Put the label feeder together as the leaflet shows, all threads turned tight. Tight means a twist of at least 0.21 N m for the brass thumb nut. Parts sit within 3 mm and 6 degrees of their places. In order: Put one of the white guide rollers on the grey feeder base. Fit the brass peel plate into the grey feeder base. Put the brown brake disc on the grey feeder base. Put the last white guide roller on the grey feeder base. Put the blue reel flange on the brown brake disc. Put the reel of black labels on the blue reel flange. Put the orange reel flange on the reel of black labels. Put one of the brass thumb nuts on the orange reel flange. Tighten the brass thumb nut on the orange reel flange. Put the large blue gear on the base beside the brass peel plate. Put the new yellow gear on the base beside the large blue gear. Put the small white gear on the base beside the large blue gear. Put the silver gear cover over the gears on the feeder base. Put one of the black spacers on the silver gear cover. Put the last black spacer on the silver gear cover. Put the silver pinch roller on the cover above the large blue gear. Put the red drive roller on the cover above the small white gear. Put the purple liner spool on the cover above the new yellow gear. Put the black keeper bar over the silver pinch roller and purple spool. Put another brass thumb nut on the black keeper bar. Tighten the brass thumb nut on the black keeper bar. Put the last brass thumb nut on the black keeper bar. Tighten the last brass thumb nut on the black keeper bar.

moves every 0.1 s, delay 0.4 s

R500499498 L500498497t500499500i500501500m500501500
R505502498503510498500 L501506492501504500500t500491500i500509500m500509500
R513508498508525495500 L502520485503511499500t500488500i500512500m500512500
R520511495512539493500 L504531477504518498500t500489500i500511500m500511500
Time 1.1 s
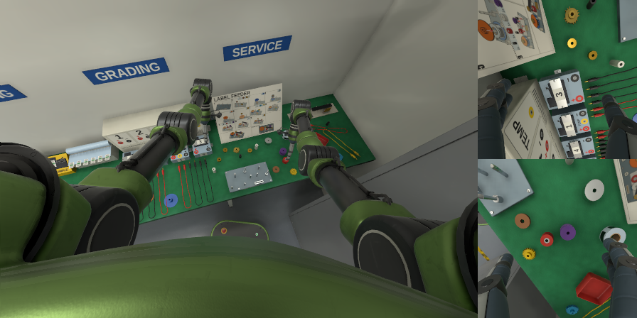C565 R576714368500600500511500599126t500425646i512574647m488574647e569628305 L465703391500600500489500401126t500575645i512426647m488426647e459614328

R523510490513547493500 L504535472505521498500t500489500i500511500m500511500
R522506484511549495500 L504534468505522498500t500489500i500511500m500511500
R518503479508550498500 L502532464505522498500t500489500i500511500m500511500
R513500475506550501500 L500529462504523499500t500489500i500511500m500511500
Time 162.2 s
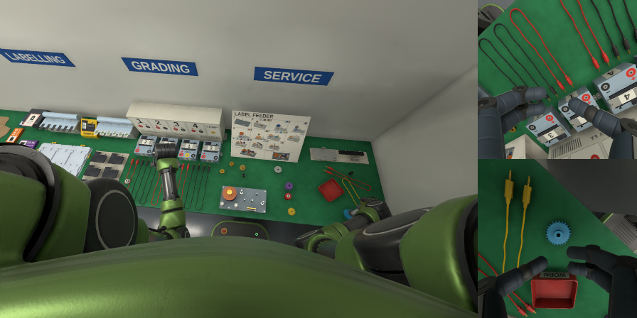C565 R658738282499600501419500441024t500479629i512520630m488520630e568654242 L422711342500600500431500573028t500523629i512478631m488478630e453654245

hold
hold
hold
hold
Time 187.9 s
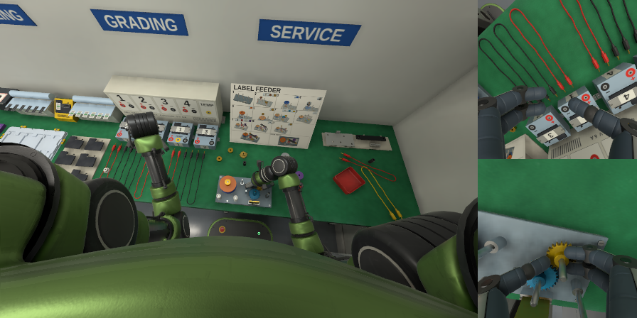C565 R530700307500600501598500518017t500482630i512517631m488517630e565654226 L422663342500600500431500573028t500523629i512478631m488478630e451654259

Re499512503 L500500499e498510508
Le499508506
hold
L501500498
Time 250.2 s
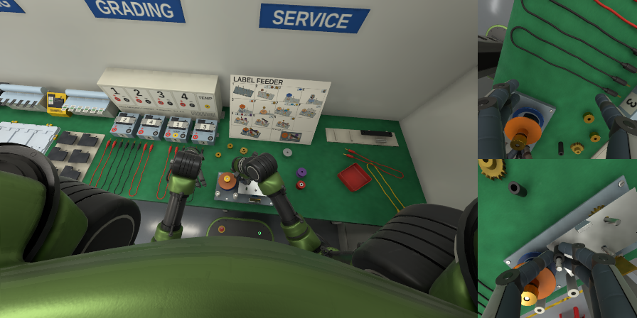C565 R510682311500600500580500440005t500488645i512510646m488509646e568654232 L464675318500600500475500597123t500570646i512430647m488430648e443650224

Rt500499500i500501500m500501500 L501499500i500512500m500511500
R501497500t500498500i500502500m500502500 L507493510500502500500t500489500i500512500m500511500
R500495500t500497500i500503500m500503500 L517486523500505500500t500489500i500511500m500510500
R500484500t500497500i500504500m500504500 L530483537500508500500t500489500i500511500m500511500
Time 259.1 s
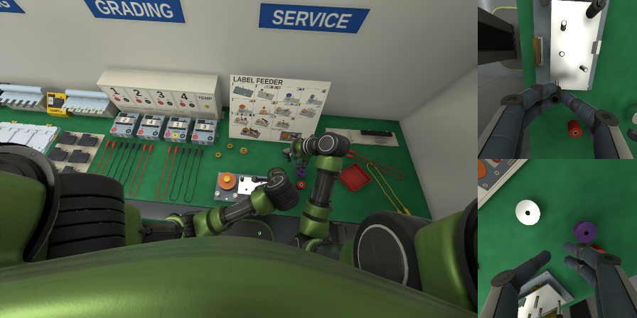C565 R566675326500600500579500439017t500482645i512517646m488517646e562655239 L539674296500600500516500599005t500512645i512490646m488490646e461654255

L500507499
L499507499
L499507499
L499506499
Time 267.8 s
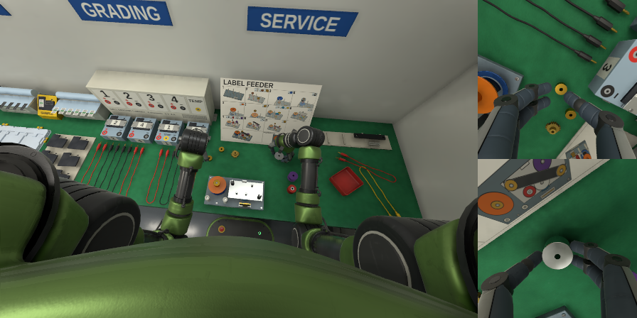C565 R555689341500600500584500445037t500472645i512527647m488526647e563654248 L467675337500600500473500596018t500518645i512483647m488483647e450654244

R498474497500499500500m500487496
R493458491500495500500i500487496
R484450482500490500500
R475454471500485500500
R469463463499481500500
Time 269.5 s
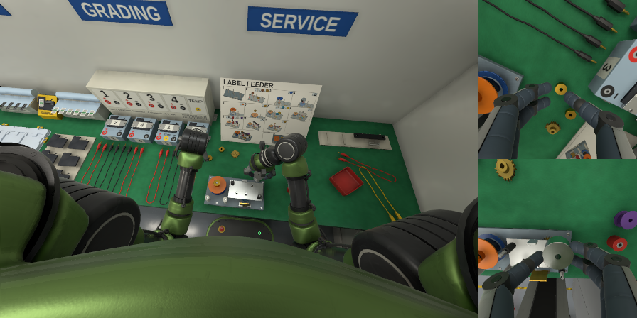C565 R523667306501600500600499509035t500473645i512526646m488525646e564655235 L467675337500600500473500596018t500518645i512483647m488483647e450654244

hold
hold
R500500499500500501500
hold
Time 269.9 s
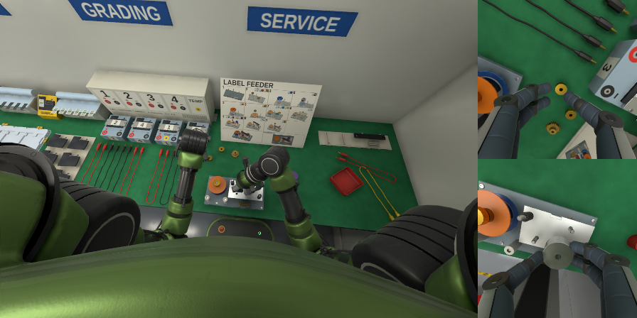C565 R514672294501600500596499530035t500473645i512526646m488525646e567654232 L467675337500600500473500596018t500518645i512483647m488483647e450654245

hold
R500500499
R501502499
R501505499
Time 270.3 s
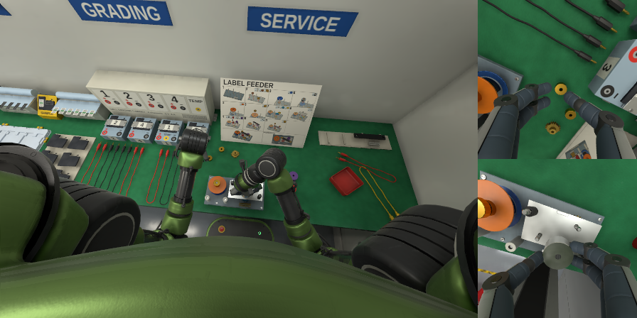C565 R513672294500600500595500530035t500473645i512526646m488525646e567654231 L467675337500600500473500596018t500518645i512483647m488483647e450654244

R501506499
R501506499
R501506499
R500506499
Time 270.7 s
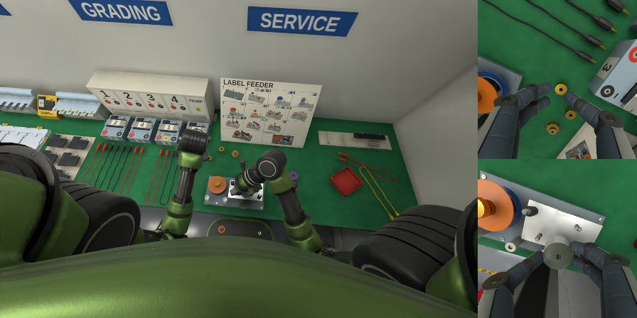C565 R514673294500600500595500530035t500473645i512526646m488525646e567654231 L467675337500600500473500596018t500518645i512483647m488483647e450654244

R500506499
R500506499
R500507499
R500507499
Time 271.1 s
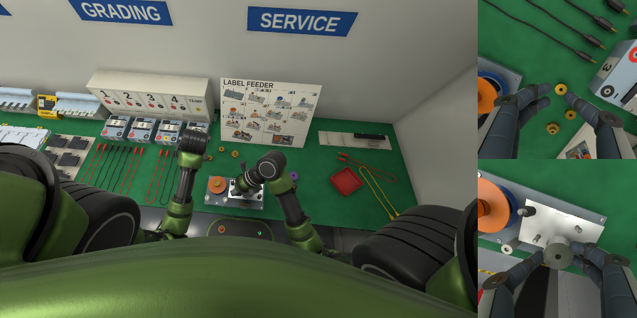C565 R514675294500600499595500530035t500473645i512526646m488525646e567654230 L467675337500600500473500596018t500518645i512483647m488483647e450654244

R500506499
R500506499
R500506499
R500507499
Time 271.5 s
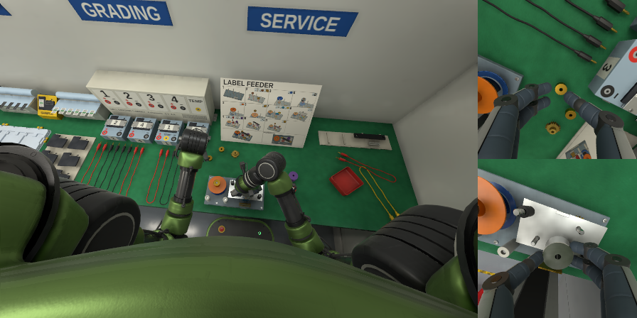C565 R514678294500600499595500530035t500473645i512526646m488525646e568654229 L467675337500600500473500596018t500518645i512483647m488483647e450654244

R500506499
R500503499501500500500
hold
hold
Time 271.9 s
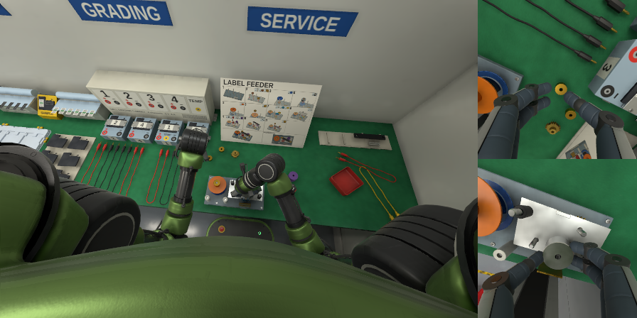C565 R514680294500600500595500530035t500473645i512526646m488525646e568654228 L467675337500600500473500596018t500518645i512483647m488483647e450654244

R500499499t500512497i500490498m500491498 Lt500504500i500496500m500496500
Rt500505499i500496499m500496499 Lt500512500i500488500m500488500
R500497499t500499500i500501500m500501500 Lt500514500i500486500m500486500
R501494500t500498500i500502500m500502500
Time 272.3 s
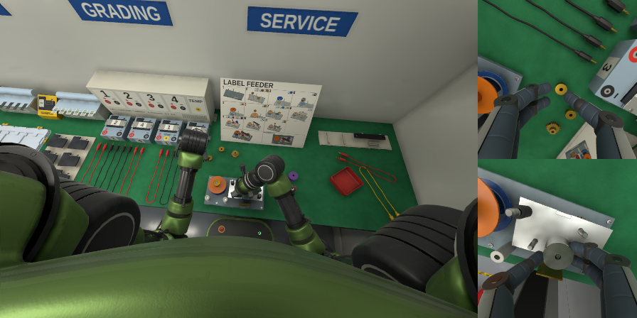C565 R514681294500600500595500530035t500473645i512526646m488525646e569654227 L467675337500600500473500596018t500518645i512483647m488483647e450654245

R505479501501502501500t500497500i500503500m500503500
R512466504502505502500t500497500i500503500m500503500 L502498498500501500500
R526463508503512502500m500503500 L514491494500505500500
R540471513503518502500 L530484488500509500500
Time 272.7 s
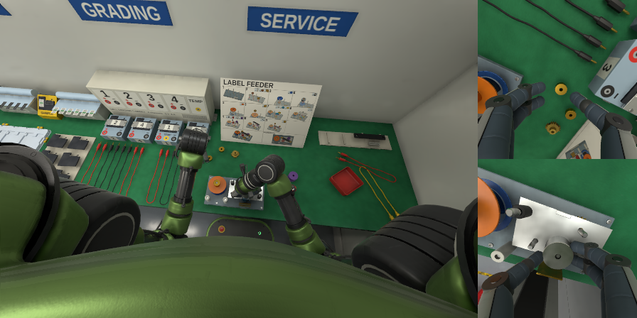C565 R514680294500600500595500530039t500471645i512528647m488527647e569654228 L467675337500600500473500596043t500531645i512471647m488471647e450654244

R549482516503522502500m500502500 L547483483500515500500
R553489518503524502500 L557488479500518500500
R553494518502524501500 L563493477500520500500
R553497519501524500500 L564496476500521499500
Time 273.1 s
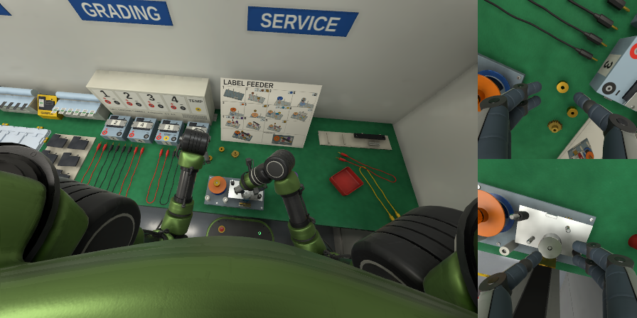C565 R521669297498600503598502518044t500469645i512530647m488530647e567654227 L471673336500600500478500598047t500532645i512469647m488469647e450654245

R553499519500524499500t500499500 L565498476500521499500
R553500519500525499500 L565500477500521499500
R553500519499525499500 L565500477500521499500
R553501519499524499500 L565500477499521499500
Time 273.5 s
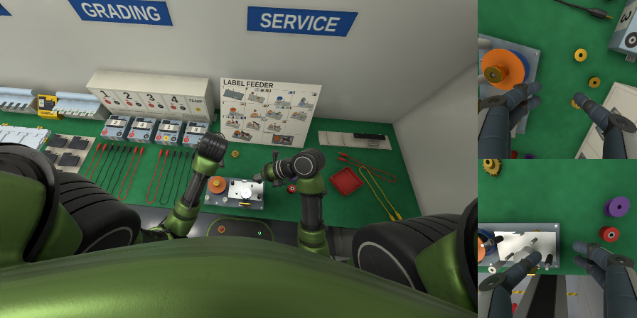C565 R540666303496600506599504490045t500468645i512531647m488531647e563653223 L492670328499600500501500600047t500532645i512469647m488469647e449655248

R553500520499524499500 L565499476499521499500
R553501519498524499500 L566499476499521499500
R552501519498524499500 L566500476500521499500
R552502519497524499500 L565501477500521499500
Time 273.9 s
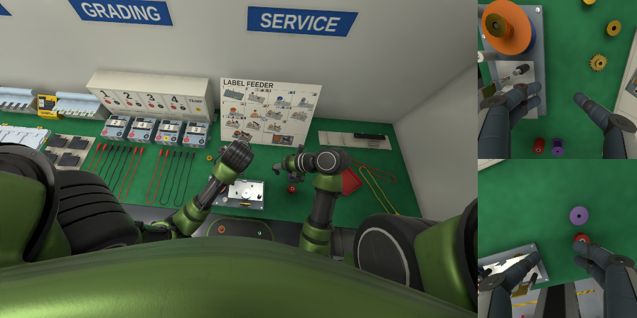C565 R558666310498600506592504461046t500468645i512531647m488531647e559654227 L514670320499600500526500597047t500532645i512469647m488469647e453655253

R552505519498524499500 L564503477500521499500
R551510518498523500500 L564506477500521499500
R545519516498521500500 L562513477500520499500
R537525513498517500500 L557522479500519499500
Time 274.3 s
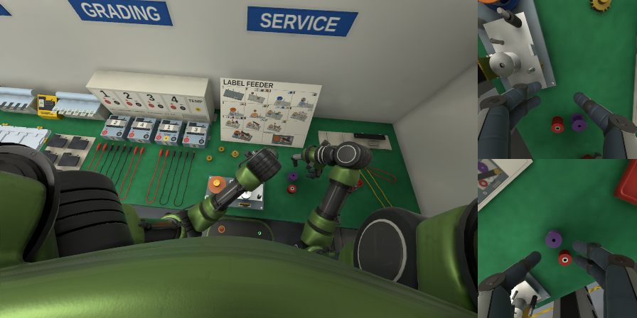C565 R579667318500600503575502434046t500468645i512531647m488531647e560655236 L540670311499600500552500585047t500532645i512469647m488469647e462654258

R522520507499511500500 L543530484500514499500
R510510503 L527534490499509499500
L512525495499505499500
L503513498500502499500
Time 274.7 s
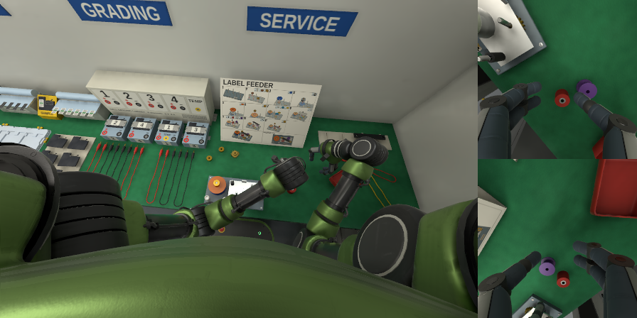C565 R593673323499600500558500419046t500468645i512531647m488531647e563655242 L559674304499600500569500572047t500533645i512469647m488469647e473652261

R498499499500500499500
hold
hold
hold
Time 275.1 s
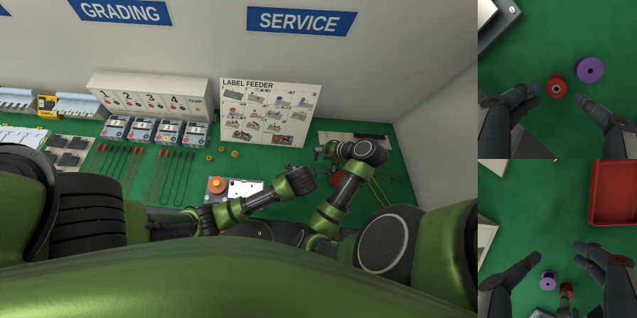C565 R596675324499600500554500416046t500468645i512531647m488531647e563655243 L566683301499600500575501566047t500533645i512469647m488469647e475651261

hold
hold
L498499499
hold
hold
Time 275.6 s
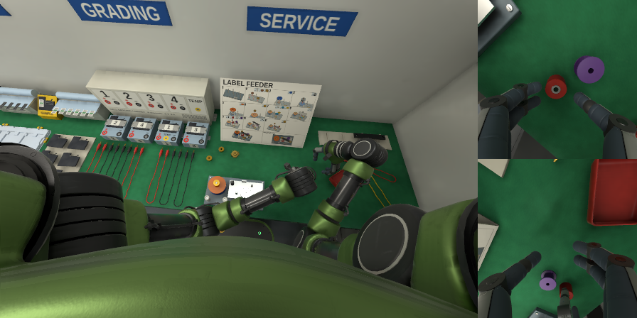C565 R596675323500600500554500416046t500468645i512531647m488531647e563655242 L566683301500600500575500566047t500533645i512469647m488469647e475651261

hold
L498502500500501500500
L497504501500502499500
L497509501
L498512500
L499512499500500500500
L499510499
hold
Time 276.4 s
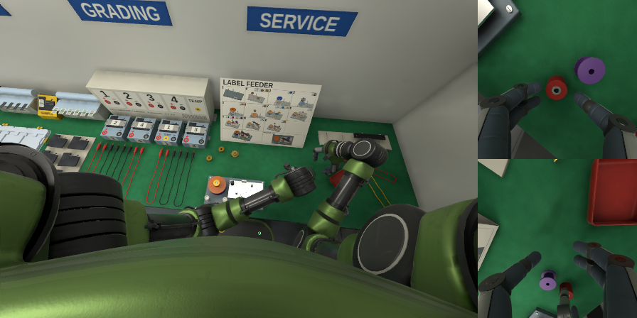C565 R596675323500600500554500416046t500468645i512531647m488531647e563655242 L565685301500600500576500565047t500533645i512469647m488469647e474652260

hold
hold
Lt500496500i500504500m500504500
Lt500495500i500505500m500505500
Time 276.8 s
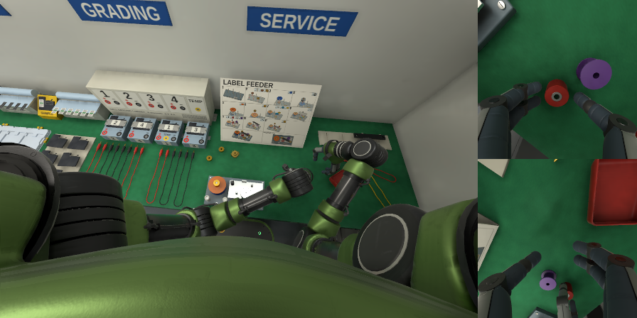C565 R596675323500600500554500416046t500468645i512531647m488531647e563655242 L565689301500600500576500565047t500533645i512469647m488469647e473652260

Li500505500m500505500
Lt500495500i500505500m500505500
Lt500495500i500505500m500505500
Lt500495500i500505500m500505500
Lt500495500i500505500m500505500
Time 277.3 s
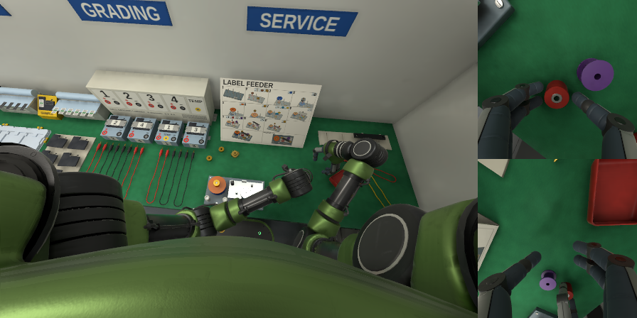C565 R596675323500600500554500416046t500468645i512531647m488531647e563655242 L565689301500600500576500565038t500528645i512474647m488473647e473652260

Lt500501500i500505500m500501500
Lt500499500i500501500
Lt500495499i500503499m500504499
Lt500490497i500505498m500507498
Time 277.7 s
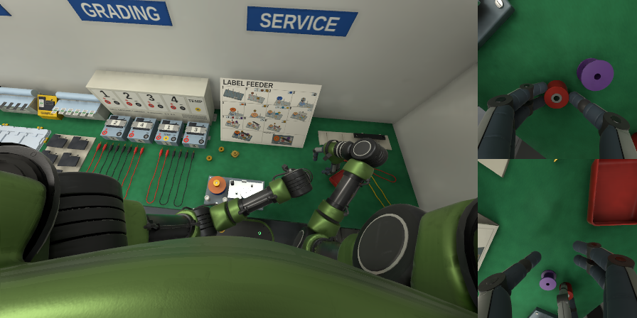C565 R596675323500600500554500416046t500468645i512531647m488531647e563655242 L565689301500600500576500565030t500524646i512478647m488477647e473652260

hold
L499497499i500506498
L497483500500499500500m500507498
L494467502500498500500
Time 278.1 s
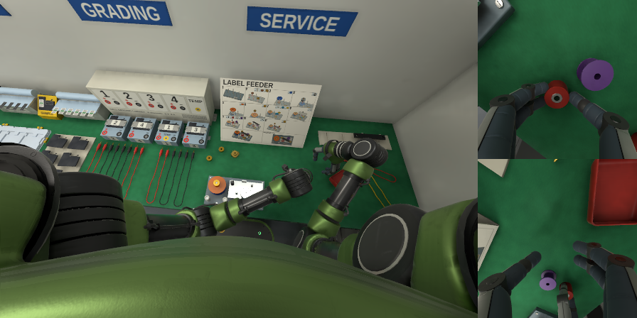C565 R596675323500600500554500416046t500468645i512531647m488531647e563655242 L565689301500600500576500565028t500523646i512479647m488477647e473652260

L484455507500494500500
L472453511500490500500
L458460514500486500500t500492498i500507498m500508498
L449469514500482500500t500491498i500508498m500509498
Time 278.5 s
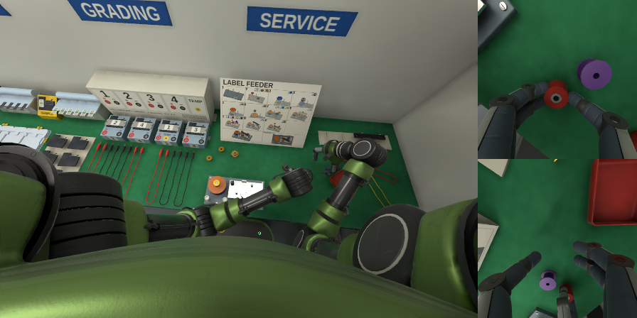C565 R596675323500600500554500416046t500468645i512531647m488531647e563655242 L564684302500600500575500566028t500523645i512479647m488477647e473652260

L443480511500480500500t500490497m500510497
L440487507500479501500i500509497
L440494501500478501500t500489496
L441498495500478501500
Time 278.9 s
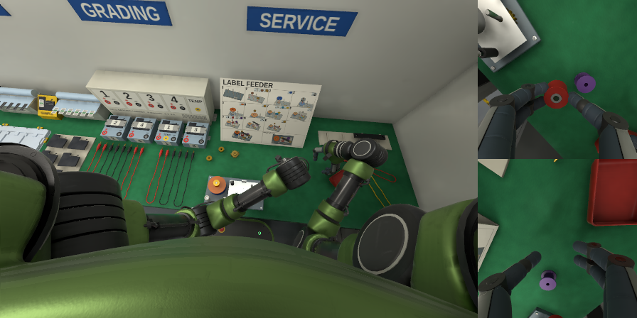C565 R596675323500600500554500416046t500468645i512531647m488531647e563655242 L552670306501600500565500576028t500523645i512479647m488478647e470652261

L441501489500478501500
L442502483500478501500
L443504477500478501500
L446507473500479501500
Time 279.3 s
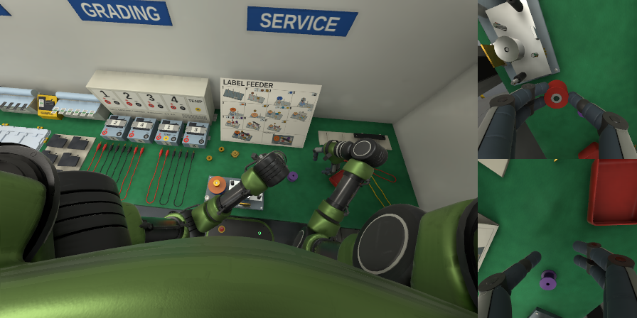C565 R596675323500600500554500416046t500468645i512531647m488531647e563655242 L530666308501600500540500592027t500523645i512480646m488478647e459654256

L455512474500483501500
L466515478500487501500
L481512486
L492506493
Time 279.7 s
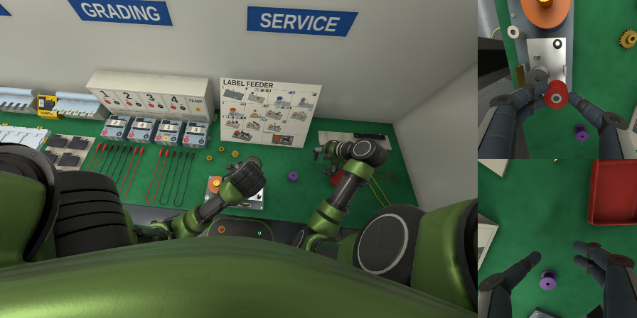C565 R596675323500600500554500416046t500468645i512531647m488531647e563655242 L513668301501600500518500598027t500523645i512480646m488478647e443654247

L498501497500499500500
hold
hold
hold
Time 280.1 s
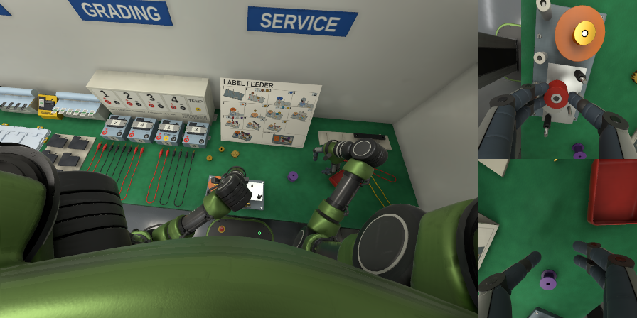C565 R596675324500600500554500416046t500468645i512531647m488531647e563655243 L504672296500600500506500600027t500523645i512480646m488478647e433652243

L499501499
L499503499
L499505499
L499506499
L499507499
